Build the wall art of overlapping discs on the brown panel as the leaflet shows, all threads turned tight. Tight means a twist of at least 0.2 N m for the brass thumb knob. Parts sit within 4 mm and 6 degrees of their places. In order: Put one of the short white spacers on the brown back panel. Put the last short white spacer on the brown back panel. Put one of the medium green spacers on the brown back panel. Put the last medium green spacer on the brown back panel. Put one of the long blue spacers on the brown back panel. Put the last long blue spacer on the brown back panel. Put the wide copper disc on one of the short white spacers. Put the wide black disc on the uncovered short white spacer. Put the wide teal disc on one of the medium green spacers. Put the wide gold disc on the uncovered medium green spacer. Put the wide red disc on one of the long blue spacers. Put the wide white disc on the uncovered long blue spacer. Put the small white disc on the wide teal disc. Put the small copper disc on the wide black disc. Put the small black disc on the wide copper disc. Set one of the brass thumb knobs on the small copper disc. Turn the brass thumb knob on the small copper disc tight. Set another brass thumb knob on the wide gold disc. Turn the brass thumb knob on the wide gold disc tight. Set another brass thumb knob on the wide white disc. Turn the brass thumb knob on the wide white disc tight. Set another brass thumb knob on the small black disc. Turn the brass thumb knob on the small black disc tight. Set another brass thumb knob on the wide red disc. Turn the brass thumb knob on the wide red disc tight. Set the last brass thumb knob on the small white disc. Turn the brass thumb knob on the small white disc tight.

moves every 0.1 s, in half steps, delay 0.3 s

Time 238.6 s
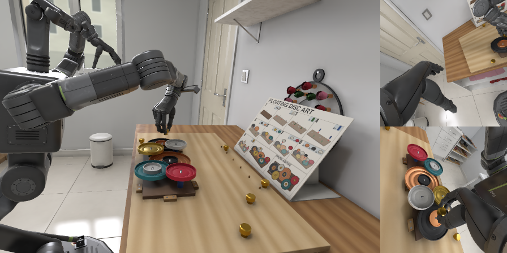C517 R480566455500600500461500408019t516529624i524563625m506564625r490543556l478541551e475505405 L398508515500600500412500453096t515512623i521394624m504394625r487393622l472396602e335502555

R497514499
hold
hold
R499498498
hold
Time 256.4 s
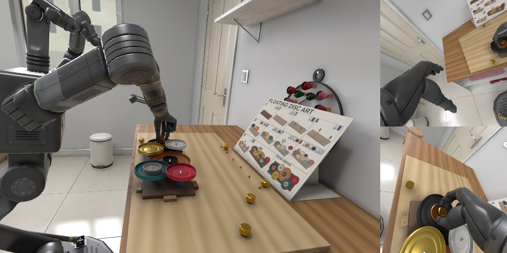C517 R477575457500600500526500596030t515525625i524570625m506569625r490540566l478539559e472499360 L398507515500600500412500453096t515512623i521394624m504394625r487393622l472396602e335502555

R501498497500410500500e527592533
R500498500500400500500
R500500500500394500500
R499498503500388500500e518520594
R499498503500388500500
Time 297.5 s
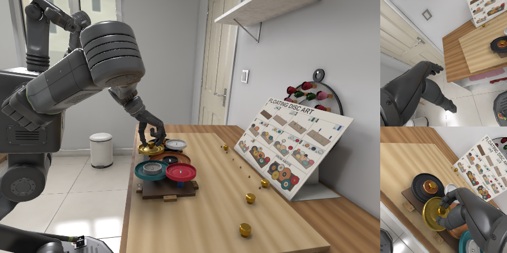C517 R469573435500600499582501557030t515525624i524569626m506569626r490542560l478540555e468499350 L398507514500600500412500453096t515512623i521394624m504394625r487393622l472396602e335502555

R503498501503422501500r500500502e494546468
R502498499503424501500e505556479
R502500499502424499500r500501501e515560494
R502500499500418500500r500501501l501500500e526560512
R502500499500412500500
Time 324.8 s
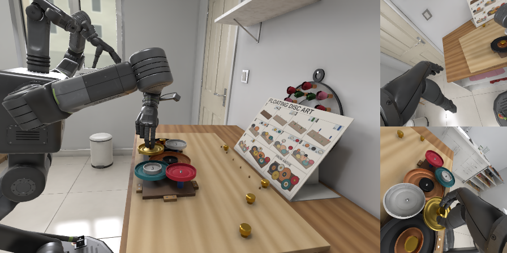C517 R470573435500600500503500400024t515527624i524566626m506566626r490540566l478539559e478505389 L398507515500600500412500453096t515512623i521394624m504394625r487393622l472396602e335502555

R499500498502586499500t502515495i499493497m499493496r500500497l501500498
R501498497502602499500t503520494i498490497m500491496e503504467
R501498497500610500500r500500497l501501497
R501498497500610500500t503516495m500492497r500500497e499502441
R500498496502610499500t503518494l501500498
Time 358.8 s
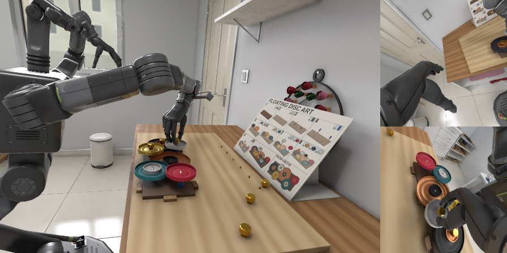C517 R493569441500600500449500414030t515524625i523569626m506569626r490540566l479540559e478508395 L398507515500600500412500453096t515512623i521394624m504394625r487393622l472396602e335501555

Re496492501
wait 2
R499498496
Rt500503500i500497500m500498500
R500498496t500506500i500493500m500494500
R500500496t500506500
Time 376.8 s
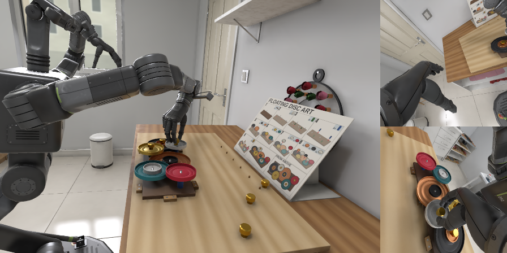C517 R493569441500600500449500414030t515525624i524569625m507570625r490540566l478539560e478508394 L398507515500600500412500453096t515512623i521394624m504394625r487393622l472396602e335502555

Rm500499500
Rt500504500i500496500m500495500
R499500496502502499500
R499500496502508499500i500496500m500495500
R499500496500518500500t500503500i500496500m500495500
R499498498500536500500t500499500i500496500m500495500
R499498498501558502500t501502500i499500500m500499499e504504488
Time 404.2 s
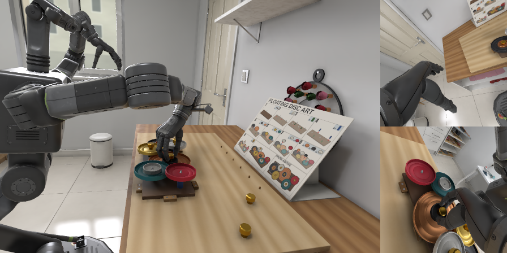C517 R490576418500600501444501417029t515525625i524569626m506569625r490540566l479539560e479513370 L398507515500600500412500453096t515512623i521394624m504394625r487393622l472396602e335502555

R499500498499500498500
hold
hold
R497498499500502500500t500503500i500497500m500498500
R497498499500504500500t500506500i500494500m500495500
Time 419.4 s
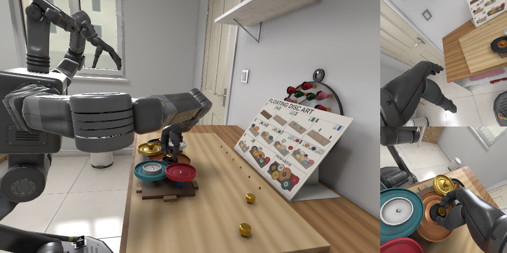C517 R490575417500600499431501573030t515524624i524569625m506569625r490540566l478539560e469525338 L398507514500600500412500453096t515512623i521394624m504394625r487393622l472396602e336502555

R500498500497390499500e525482578
R500502500497388497500e516468571
R499502498499388496500e508454563
R499500498499388498500e499442556 Le497498499
R499500498497388499500e496452540
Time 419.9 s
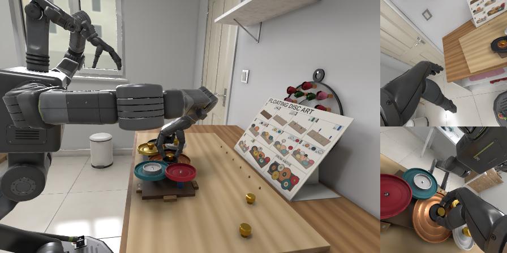C517 R490575418500600501401500483030t515524624i524569625m506569625r490540566l478539560e479522359 L398507515500600500412500453096t515512623i521394624m504394625r487393622l472396602e335502555

R499496498499406498500
R497500499500446500500
R499498498500482500500
hold
hold
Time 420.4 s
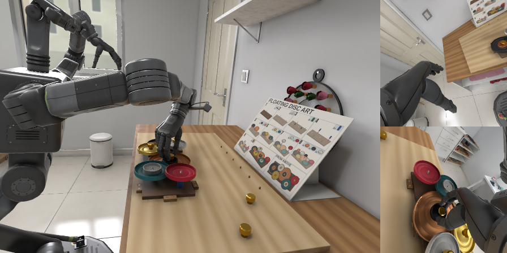C517 R490576418501600500457501410030t515524624i524569625m506569625r490540566l478539560e479512371 L398507515500600500412500453096t515512623i521394624m504394625r487393622l472396602e335502555

R499500498t500502500i500499500m501499500
R499500498500504500500t500505500i500496500m501495500
R499500498500512500500m500495500
R499500498500522500500t500505500i500496500m500495500
R499500498500542500500t500499500i500496500m500499500
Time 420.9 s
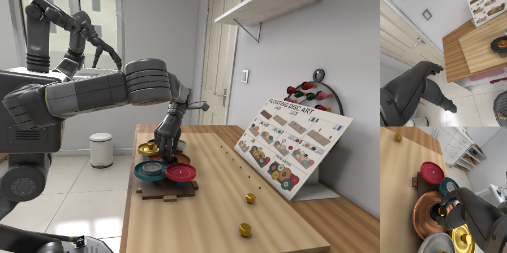C517 R490576418500600500464500407028t515525624i524569625m506569625r490540566l478539560e479512371 L398507515500600500412500453096t515512623i521394624m504394625r487393622l472396602e335502555

R499498498500564500500t500499500i500496500e501506491
R499498498500586500500t500504499i500499500m500497499
R499498498502600499500t501513497i499496499m499494498r500500498l501500498e496504465
R499500498502608499500t502519494i499493497m499491496r500500497
R499498498500610500500t502515496i499494498m499492497l501501497e487506441 Le499500498
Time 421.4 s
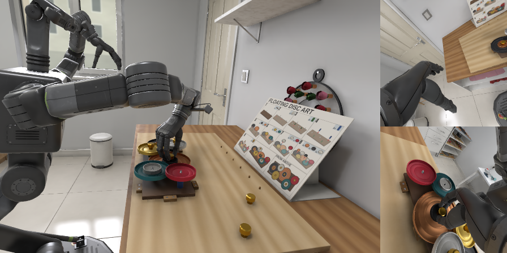C517 R490576417500600500433500426022t515527625i524564626m507565626r490540566l478539560e479513370 L398507515500600500412500453096t515512623i521394624m504394625r487393622l472396602e335502555

R499498498500608500500t502515496i499493498r500500497
R499498498500608500500t502517495i498492498m500491497r500500497l501500498e473508421
R497498499502608499500t502518494i498491497m500490496l500500498
R497498499502610499500r500500497l500500498
R497498499500610500500l500500498
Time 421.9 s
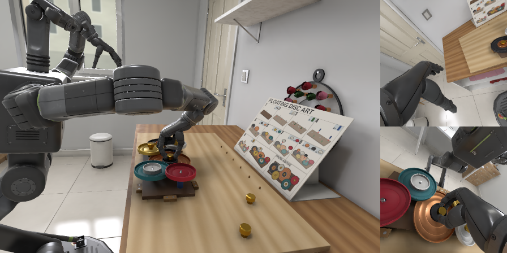C517 R490576417501600499401501512019t515531624i524564625m506564625r490540562l479540556e477515357 L398507515500600500412500453096t515512623i521394624m504394625r487393622l472396602e335502555

R499498498500610500500r500500497l500501498
R499498498500608500500
R499498498502604499500r500501498l500501498
R500498500502596499500
R500496500500590500500
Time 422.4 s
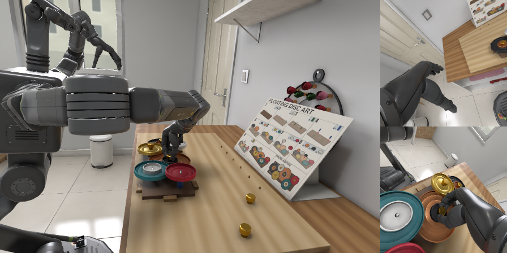C517 R490576417500600499454501589018t515531624i524564625m506564625r491540559l479540553e466519335 L398507514500600500412500453096t515512623i521394624m504394625r487393622l472396602e334501555

R498496501500586500500r499501499l500501499
R498498501500584500500
R500498500500584500500e498512494
R500498500500588500500r500501499
R500498500500592500500e526498524
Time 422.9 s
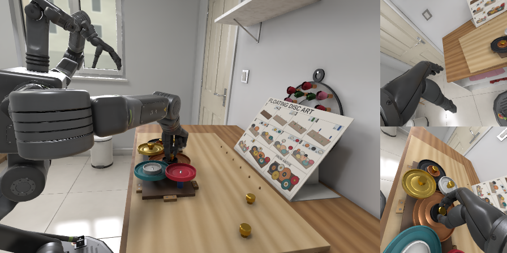C517 R490576417499600500533501594018t515531624i524564625m506564625r490542557l478542551e456523322 L398507514500600500412500453096t515512623i521394624m504394625r487393622l472396602e334501555

R500496500500594500500
R500498500498602501500
R500498500498608501500
R501498502499610498500e565454606
R502498499499610498500
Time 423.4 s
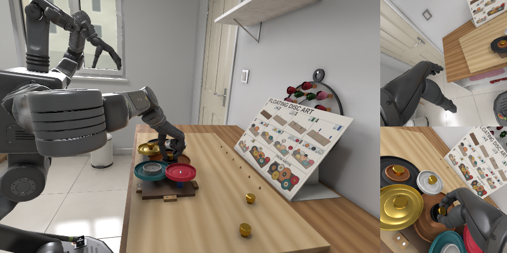C517 R490576417499600501591501542018t515531624i524564625m506564625r490542556l478542551e459524326 L398507514500600500412500453096t515512623i521394624m504394625r487393622l472396602e335501555

R502496499498610501500e546462607
R500498500499612503500e533456605
R500498500498610501500t500518494r500501500e517442598
R499496498498610501500e506444585
R501496497500610500500e499454573
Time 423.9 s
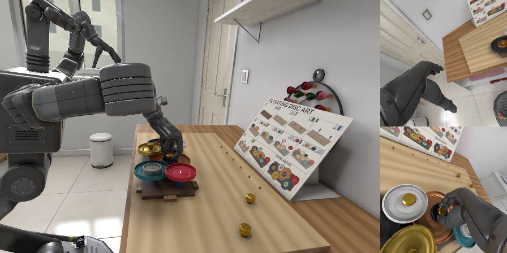C517 R490576418500600501586501449018t515531624i524564625m506564625r490542556l478542551e474514351 L398507515500600500412500453096t515512623i521394624m504394625r487393622l472396602e335501555

R499496498500594500500e498470552
R499496498500554500500
hold
R499496496500502500500
hold
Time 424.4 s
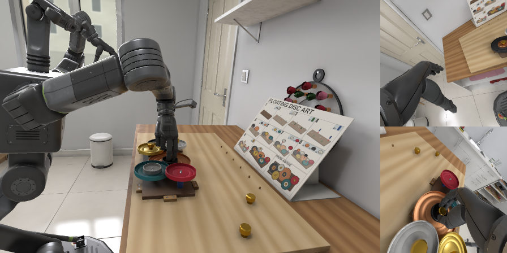C517 R490576418500600500515500401018t514531624i524564625m506564625r490543556l478542551e476502371 L398507515500600500412500453096t515512623i521394624m504394625r487393622l472396602e335501555

Rt502515495i499493498m500492497
R497496499500494500500t501507498i499497499m500497499
R497496499500488500500t500499500i500501500m500501500
R499494498500468500500i500501500
R499492496502446499500t499498500i500502500m500502500
R497494497502422499500t499498500i500502500m500502500
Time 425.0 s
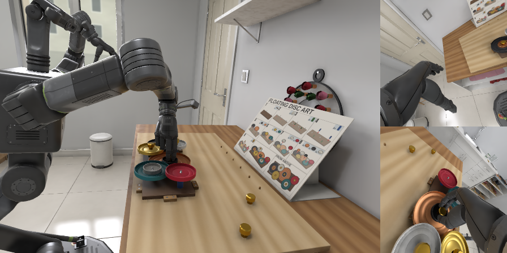C517 R490577418500600500513500401019t514530624i524563625m506564625r490543556l478542551e476502372 L398507515500600500412500453096t515512623i521394624m504394625r487393622l472396602e334501555

R497496499500404500500t500498500i500503500m500503500e484490446
R499498498500392500500t500498500i500501500
R499498498500390500500i500501500r500499502l500499501
R499500496500390500500t501498500i500501500r500500504l500499503
R499498496500390500500r500499504l500499504e463556384
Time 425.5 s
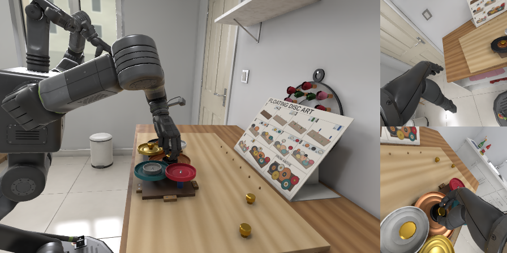C517 R490576418500600501562501422025t514527624i524567625m506567625r490543556l478542551e474501364 L398507515500600500412500453096t515512623i521394624m504394625r487393622l472396602e334501555

R499498498502390499500i500501500r500497504l501498506
R499498498502390499500r500497504
R501498497502396499500i500501500r500499504l501499504
R501498497502402499500r500501503
R502500499503408501500m501501500r500500502e462536454
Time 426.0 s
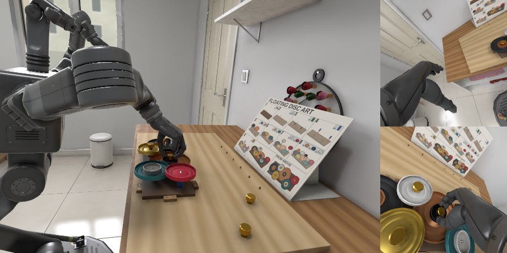C517 R490576418499600500600501508029t515525624i524568625m506569625r490542560l478540555e466511338 L398507514500600500412500453096t515512623i521394624m504394625r487393622l472396602e335502555

R502500499501412502500r500500502
R503498501501414502500
R503498501501416502500e506520498
R503498501503416501500
R502500499500412500500e528520524 Le502500499
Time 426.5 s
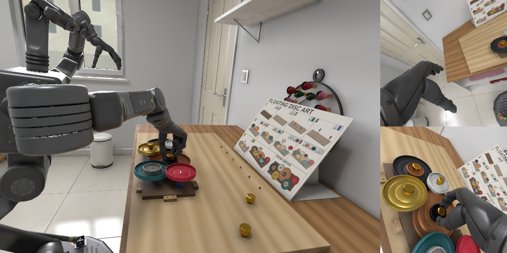C517 R490576417500600499559501581030t515524624i524569625m506569625r490540565l479539559e455522322 L398507514501600500412500453096t515512623i521394624m504394625r487393622l472396602e334501555

R501498502500400500500
R500500500500392500500
R501498502503390501500
R501498502500390500500
R499498503500388500500e556492588
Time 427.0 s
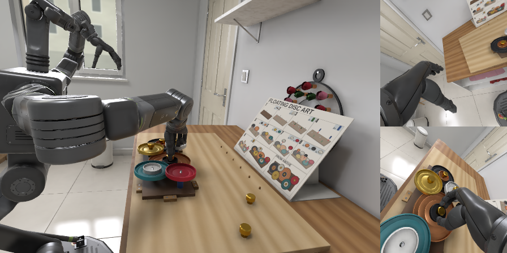C517 R490576417500600498485502599030t515524624i524569625m507570625r490540566l479539559e460526327 L398507514500600500412500453096t515512623i521394624m504394625r487393622l472396602e335501555

R498498501500386500500
R500498500497390499500e539478588
R500498500497390499500
R500498500499388498500e525480580
R499502498497388499500e519476574
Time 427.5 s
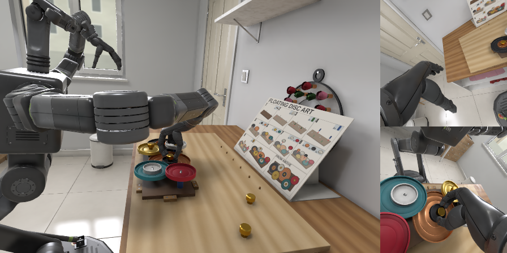C517 R490575417500600500409500542030t515524624i524569625m507570625r490540566l479539559e474525346 L398507515500600500412500453096t515512623i521394624m504394625r487393622l472396602e335502555

R502500499497390497500e507450566
R500500500499388496500e499440556 Le503500501
R499500496499388498500e496450540
R499500496497400499500
R499496498499442498500
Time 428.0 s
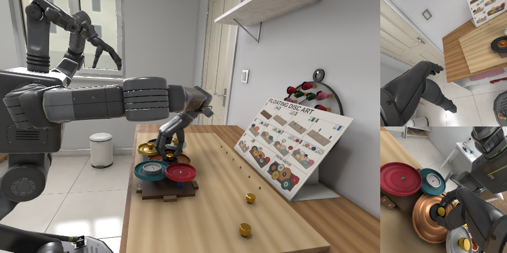C517 R490576418500600501414500448030t515524624i524569625m507570625r490540566l479539559e480518365 L398507515500600500412500453096t515512623i521394624m504394625r487393622l472396602e334501555

R499498498500480500500
R499500498500498500500
hold
R499498498m500499500
R499498498t500504500i500496500m500495500
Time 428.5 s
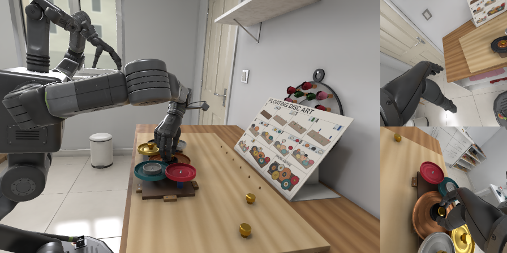C517 R490576418500600500464501407030t515524624i524569625m507570625r490540566l479539559e479512371 L398507515500600500412500453096t515512623i521394624m504394625r487393622l472396602e335502555

R499500498500502500500
R499502498500508500500t500504500m500495500
R499500498500518500500t500504500i500496500m500495500
R499498498500538500500t500499500i500496500m500499499e499502496
R499498498500558500500i500496500m499500499
R502498499502580499500t501506499i499499500m499496499e500506483
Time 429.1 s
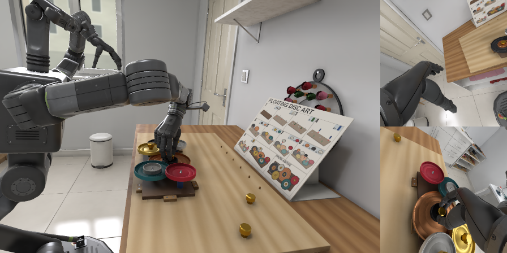C517 R490576418500600500462500407023t515528624i524566625m507565626r490540566l479539559e479512371 L398507515500600500412500453096t515512623i521394624m504394625r487393622l472396602e335502555

R500500500502596499500t502514497i499496499m499492498r500500497l500500498
R499498498500606500500t502517496i499494498m500490497e494508455
R499498498500610500500t501513496r500500497l501500497
R499498498500610500500t501515495i499493497m500490496r500500497e481506432 Le502500499
R499498498502610499500t501516494i498492497m499489495l501501498
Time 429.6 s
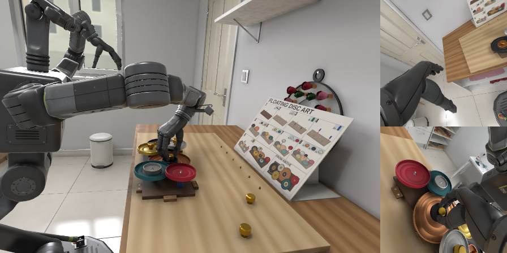C517 R490576418501600500418501442020t515530624i524564626m506565626r490540565l479539559e479514367 L398507515500600500412500453096t515512623i521394624m504394625r487393622l472396602e335501555

R499498498502610499500t501518494m499488495r500500497l500500498e467504416
R499498498500608500500r500500497l500500498e462518410
R499498498500610500500l500500498
R499498498501610497500r500501497l500501498
R499498498501610497500
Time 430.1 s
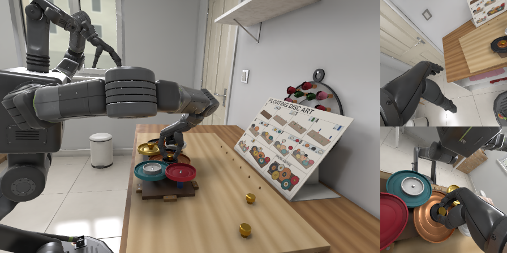C517 R490576417500600499407500536018t515530624i524563625m506564625r490540561l479540555e474516350 L398507514500600500412500453096t515512623i521394624m504394625r487393622l472396602e335502555

R499498498500606500500
R502498499500600500500t501517495r499501499l500501499e452512445
R500498500499592498500
R500496500501580497500
R502496499501550497500r500501499l500501499
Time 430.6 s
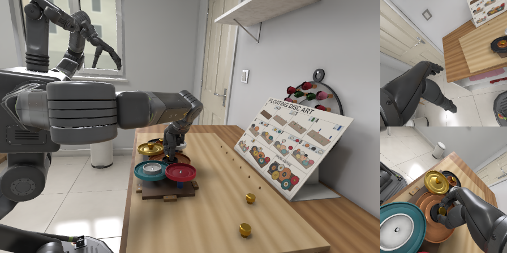C517 R490576417499600499476501597018t515530624i524563625m506564625r491541557l479541552e461521328 L398507514500600500412500453096t515512623i521394624m504394625r487393622l472396602e335502555

R502496499502520499500
hold
hold
R502498499497510499500t501521493i498490497m500487494r500501500
R502498499497520499500t502529488i498486495m500483492
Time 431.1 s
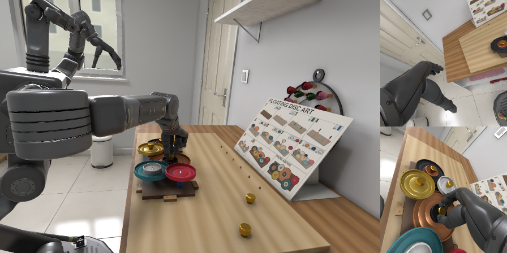C517 R490576417499600500531500595018t515530624i524563625m506564625r490542556l478542551e455523322 L398507514500600500412500453096t515512623i521394624m504394625r487393622l472396602e335502555

R502496499497534499500t502530488
R501496497500542500500t502531487i498485495m499482492
R499496498500538500500m498481491
R500498500500534500500
R502498499498552501500e515500512
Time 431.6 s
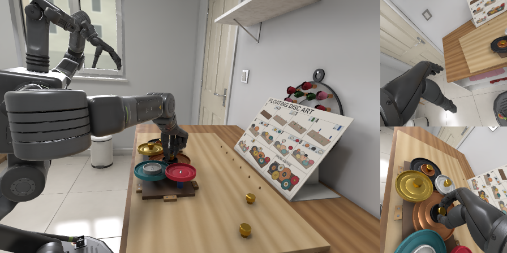C517 R490576417499600500543500590017t515531624i524562625m507564625r490543556l478542551e455523322 L398507514500600500412500453096t515512623i521394624m504394625r487393622l472396602e335502555

R501498497498574501500
R502498499497588499500
R502498499497592499500e548456561
R501498497500594500500t506531487
R501498497500594500500
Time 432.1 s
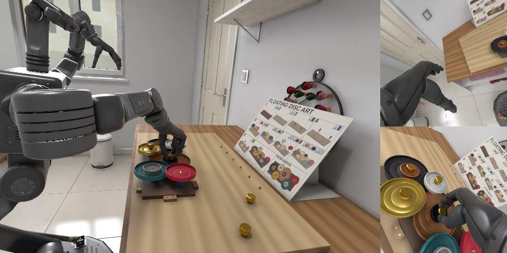C517 R490576417499600500578501562016t513531624i525562625m505563625r490543556l478542551e457523324 L397507514500600500412500453096t515512623i521394624m504394625r487393622l472396602e335502555

R501498497498594501500e550458594
R499498498498596501500t510531487i496488495e543452599
R499498496498596501500e534458596
R499496496498592501500t515531487m500480490
R496496495498572501500
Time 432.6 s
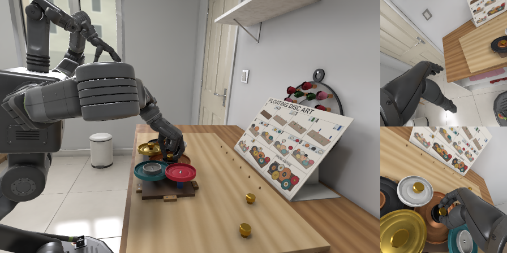C517 R490576418500600501599500487016t508531623i525560625m505564625r490543556l478542551e470513343 L398507515500600500412500453096t515512623i521394624m504394625r487393622l472396602e335502555

R499498496500500500500t519531487
Rt521531487m499479490
hold
Rt520532486
hold
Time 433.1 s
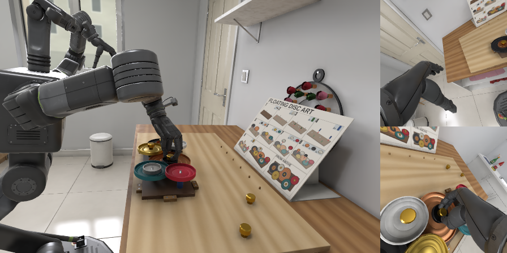C517 R491577418501600501577500437015t504532623i524559624m507564625r490543556l478542551e475508358 L398508515500600500412500453096t515512623i521394624m504394625r487393622l472396602e335502555

Rt518532487m497481491
Rt510516496i499494498m498491496
Rt500499500i500501500m501500500
Rm501501500
Rt500498500i500502500m501502500
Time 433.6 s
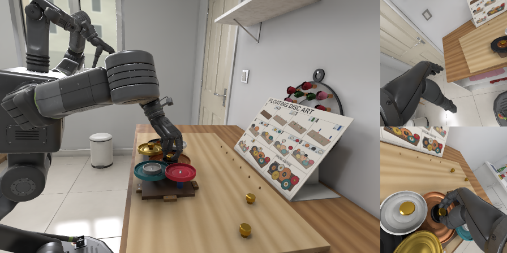C517 R490576418501600501582500443016t507531623i524561624m507563625r490543556l478542551e475509356 L398507515500600500412500453096t515512623i521394624m504394625r487393622l472396602e335502555

Rt501499500i500502500m501502500
R498498501t501497500i500503500m501503500
Rt505494500i500506500m500505499r500500503l500500502
Rt506496501m499504500r500500504l501498505
Rt506498501i500503501m499501500r500496505l501497505
